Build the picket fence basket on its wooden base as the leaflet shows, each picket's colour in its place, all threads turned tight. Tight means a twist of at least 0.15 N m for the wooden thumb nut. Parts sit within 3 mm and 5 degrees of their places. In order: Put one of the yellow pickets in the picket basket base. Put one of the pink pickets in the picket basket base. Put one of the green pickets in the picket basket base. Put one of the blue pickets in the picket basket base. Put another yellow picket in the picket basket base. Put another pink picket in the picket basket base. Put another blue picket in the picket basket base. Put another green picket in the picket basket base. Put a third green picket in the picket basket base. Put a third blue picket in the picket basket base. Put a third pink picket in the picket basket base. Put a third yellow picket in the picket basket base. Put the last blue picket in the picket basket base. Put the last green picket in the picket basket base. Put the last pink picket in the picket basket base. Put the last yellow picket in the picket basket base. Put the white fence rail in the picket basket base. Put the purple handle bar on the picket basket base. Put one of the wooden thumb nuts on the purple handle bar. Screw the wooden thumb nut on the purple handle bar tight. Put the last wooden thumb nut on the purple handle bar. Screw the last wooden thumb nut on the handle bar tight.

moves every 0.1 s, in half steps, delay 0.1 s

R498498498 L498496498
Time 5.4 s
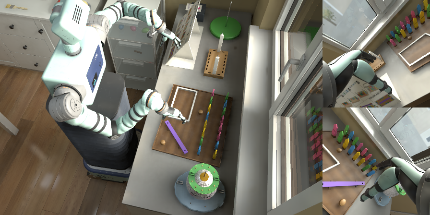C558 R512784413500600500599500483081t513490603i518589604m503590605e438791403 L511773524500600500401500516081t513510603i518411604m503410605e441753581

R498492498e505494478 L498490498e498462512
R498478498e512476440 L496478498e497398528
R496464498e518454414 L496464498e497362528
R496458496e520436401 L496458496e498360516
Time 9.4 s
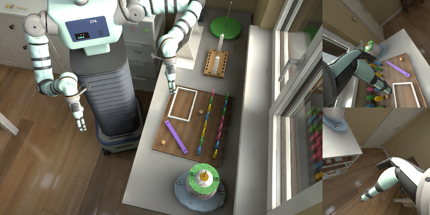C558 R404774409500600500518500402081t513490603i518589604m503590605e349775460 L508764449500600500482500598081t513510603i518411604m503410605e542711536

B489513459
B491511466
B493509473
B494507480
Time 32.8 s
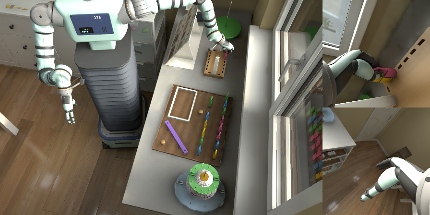C558 R392774418500600500503500400081t513490603i518589604m503590605e345774478 L603824557513596525404506526007t513472604i518453606m503452605e546716555

L498464498t500510500i500488500m500489500
L496462482t500507500i500490500
L496468460
L496476433i499498500
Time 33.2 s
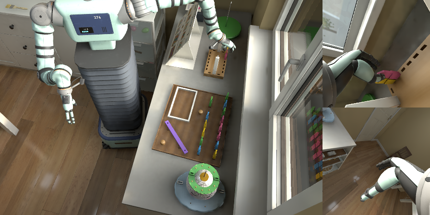C558 R392774418500600500503500400081t513490603i518589604m503590605e345774478 L603817554513596525404506526025t513480604i518442606m503442605e547710552

L498480413
L496482403498500498500
L492484397
L490486396498502498500
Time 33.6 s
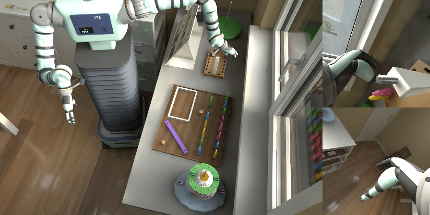C558 R393774418500600500503500400081t513490603i518589604m503590605e345774478 L602814534514596524404507526027t513480604i518441606m503441605e548705543

L488488396
L484490397497502503500
L476492399
L467494401499502504500
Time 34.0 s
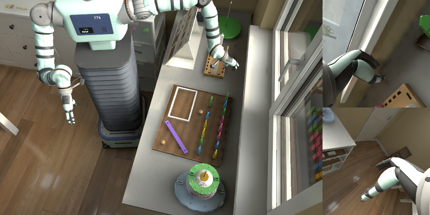C558 R392774418500600500503500400081t513490603i518589604m503590605e345774478 L600812511514596523404507527027t513480604i517441606m503441605e549706537

L459496402499504506500
L450498408501504506500
L439500415501502506500
L431500419501500504500
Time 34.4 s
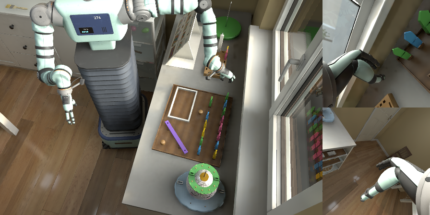C558 R392774418500600500503500400081t513490603i518589604m503590605e345774478 L590812489510597523404503529027t513480604i517441606m503441605e550713534

L428502423501500504500
L432502431e497546468
L438504440500500502500e495546466
L454510457
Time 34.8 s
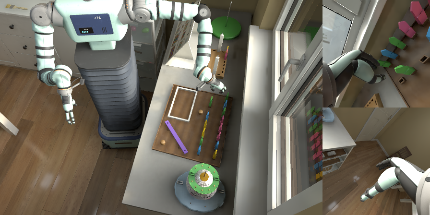C558 R392774418500600500503500400081t513490603i518589604m503590605e345775478 L575813473508597524404500529027t513480604i517441606m503441605e549723529

L472512473
L486506491
hold
hold
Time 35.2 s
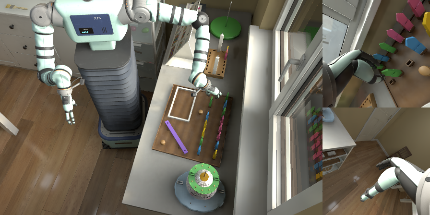C558 R393774418500600500503500400081t513490603i518589604m503590605e346775478 L569816467507597525404500529027t513480604i517441606m503441605e548730525

hold
L498508502t500497500i500504500m500503500
L500520502502502500500t500495500i500506500m500505500
L500526500i500506500m500505500
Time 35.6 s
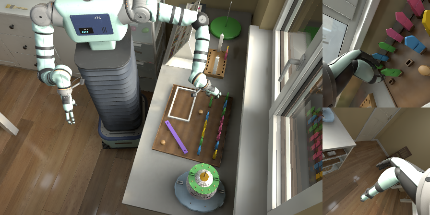C558 R392774418500600500503500400081t513490603i518589604m503590605e346775478 L570817467507597525404500529024t513479604i517443606m503442605e548731525

L498528500t500496500i500507500m500505500
L497524503t500497500i500507500m500505500
L498516502t500497500i500507499m500505500
L498508502t499496500i500507499m500505500
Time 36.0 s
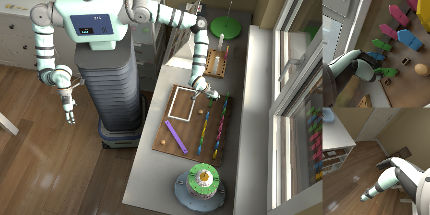C558 R393774418500600500503500400081t513490603i518589604m503590605e346775478 L570824467507596526405499530012t513474604i517451606m503449605e546737524

Lt499496500i500506500m500506500
Lt500496500m500506500
Lt500501500i500500499m500506500
Lt501496499i500504498m501501499
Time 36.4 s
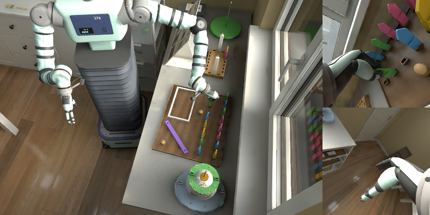C558 R392774418500600500503500400081t513490603i518589604m503590605e346775478 L570825467507596525405500530005t512472605i518455606m503454606e546738524

L498498500t501491497i500506497
Lt501486495i499508497m501500498
L498494502t501488496m500502498
L498482502m500504498
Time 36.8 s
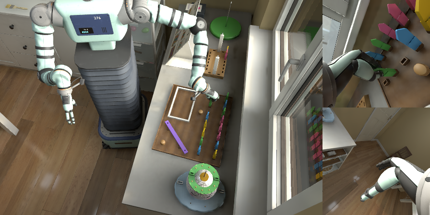C558 R392774418500600500503500400081t513490603i518589604m503590605e346775478 L570825467507596525405500530003t513471604i518456605m504454605e546738524

L498466502
L504458509m500503499
L514458517
L532462534
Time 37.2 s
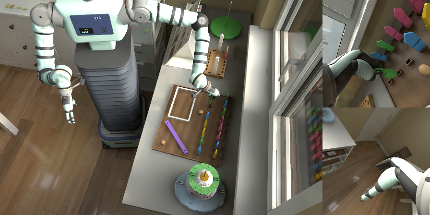C558 R392774418500600500503500400081t513490603i518589604m503590605e346775478 L571818468508597525405500530003t512471604i517456605m504455605e547733525

L550466551500500498500
L560472569
L563478585
L561486593500498498500
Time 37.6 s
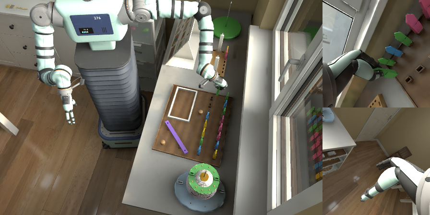C558 R393774418500600500503500400081t513490603i518589604m503590605e346775478 L581813478508597525405501530003t512471604i517456605m503455605e550720531

L553492597
L544496601
L539498604500498500500
L531500608
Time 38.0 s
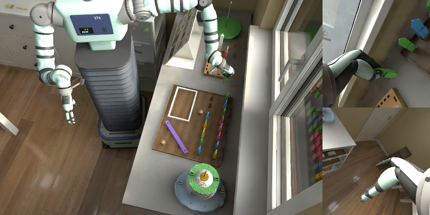C558 R392774418500600500503500400081t513490603i518589604m503590605e345775478 L594812503509597524404501529003t512471604i517456605m503455605e549708535

L525502609500498500500
L519504610
L513506610500498500500
L507506599500496502500
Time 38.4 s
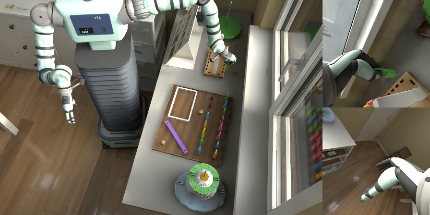C558 R392774418500600500503500400081t513490603i518589604m503590605e345775478 L600813527508597524404501528003t512471604i517456605m503455605e548703538

L504506585
L501506571
L500504557e498512527
L499508541e498514521
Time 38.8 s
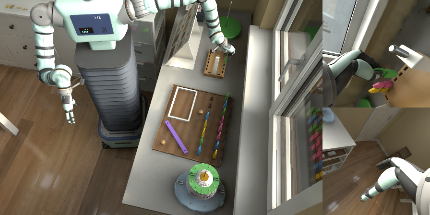C558 R392774418500600500503500400081t513490603i518589604m503590605e345775478 L601815544506597525404500526003t512471604i517456605m503455605e548705544

L497512525
L499506513
hold
hold
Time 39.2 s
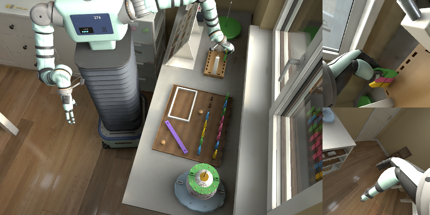C558 R393774418500600500503500400081t513490603i518589604m503590605e345774478 L601818549507597525404500526003t512471604i517456605m503455605e547707548

hold
hold
hold
L498496498
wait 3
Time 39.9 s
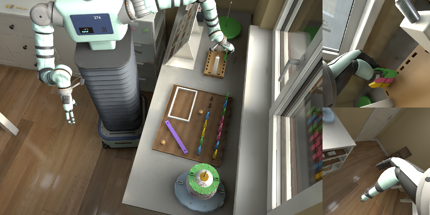C558 R392774418500600500503500400081t513490603i518589604m503590605e345774478 L601818549507597525404500526003t512471604i517456605m503455605e548707548

L498500502498500498500
L499502506495496495500
L499504506494494491500
L499506506496496491500
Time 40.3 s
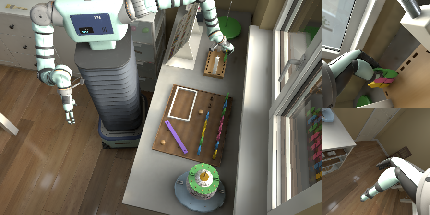C558 R392774418500600500503500400081t513490603i518589604m503590605e345774478 L602818549509597523403503525003t512471604i517456605m503455605e547708549

L499508504497498495500
L498508500
L498506500
L498508500
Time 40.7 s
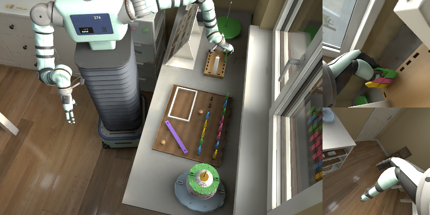C558 R392774418500600500503500400081t513490603i518589604m503590605e345774478 L602821550512597521403507523003t512471604i517456605m503455605e547712552

L498508500
L498506500
L498506500
L498506500
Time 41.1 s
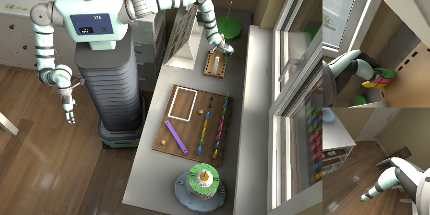C558 R392774418500600500503500400081t513490603i518589604m503590605e345774478 L602823550512597521403507523003t512471604i517456605m503455605e547714553

hold
hold
hold
L498498502t502492498i500506498m500502499
L498496502t501497499i500502499m500501499
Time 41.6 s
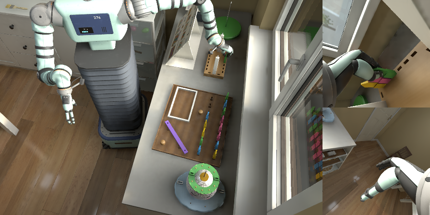C558 R392774418500600500503500400081t513490603i518589604m503590605e345774478 L602824550512597521403507523003t512471604i517456605m503455605e546715554

L498496500t500501500i500499500m500499500
Lt500501500i500499500m500499500
Lt500502500i500498500m500498500
L498494500t500502500i500498500m500497500
L498478500t500506500i500493500m500492500
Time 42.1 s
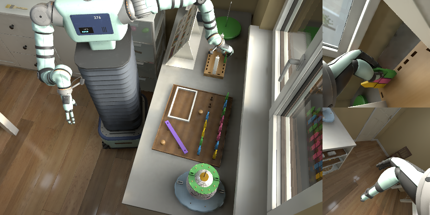C558 R393774418500600500503500400081t513490603i518589604m503590605e345774478 L602824550512597521403507523007t512473604i517454606m503453605e546715554

L498464498t500509500i500488500m500489500
L497464484t500506500i500489500
L497468466
L498474441
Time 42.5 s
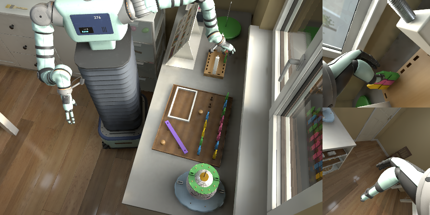C558 R392774418500600500503500400081t513490603i518589604m503590605e345774478 L602818547512597521403507523025t512480604i517443605m503442605e547709551

L499480418
L504482405498496502500
L505484401497492505500
L507482400495488505500
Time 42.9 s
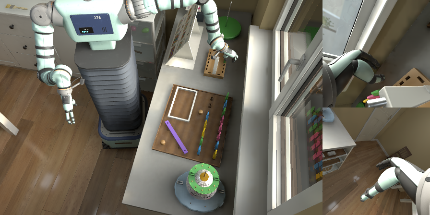C558 R392774418500600500503500400081t513490603i518589604m503590605e345774478 L602814528510597520402506521027t512481604i517441606m503441605e548706542

L510478402493486506500
L506474403493486506500
L500472404493486506500
L492470406493486506500
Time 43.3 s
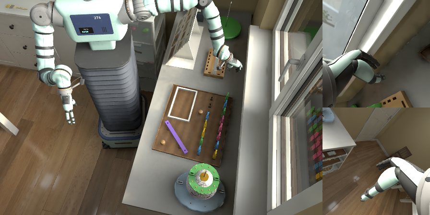C558 R393774418500600500503500400081t513490603i518589604m503590605e345774478 L604810509505598517401503512027t512481604i517441606m503441605e549707536

L482466406495490505500
L471464410
L459464415
L455468422
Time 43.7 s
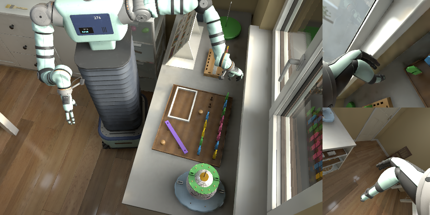C558 R393774418500600500503500400081t513490603i518589604m503590605e345774478 L600804487500599514400500505027t512481604i517441606m503441605e550710531

L452474430
L462482449
L474492467
L485496485
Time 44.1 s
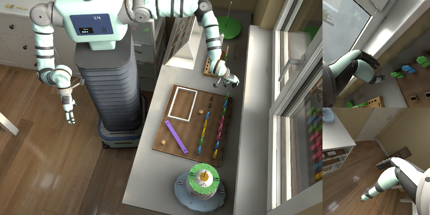C558 R392774418500600500503500400081t513490603i518589604m503590605e345774478 L591799471501599514400500505027t512481604i517441606m503441605e550714527

hold
L498496502
hold
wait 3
L497496505
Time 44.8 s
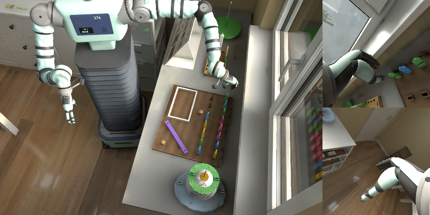C558 R392774418500600500503500400081t513490603i518589604m503590605e345774478 L590799469500599514400500505027t512481604i517441606m503441605e550715526

hold
L498496502
hold
hold
B504501495
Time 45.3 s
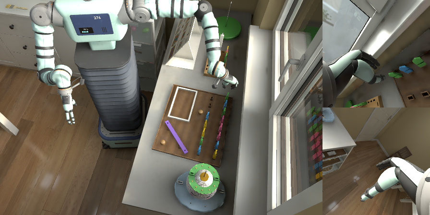C558 R392774418500600500503500400081t513490603i518589604m503590605e345774478 L590799470500599514400500505027t512481604i517441606m503441605e550715526

B515503482
B528504465
B540505450
B546507443
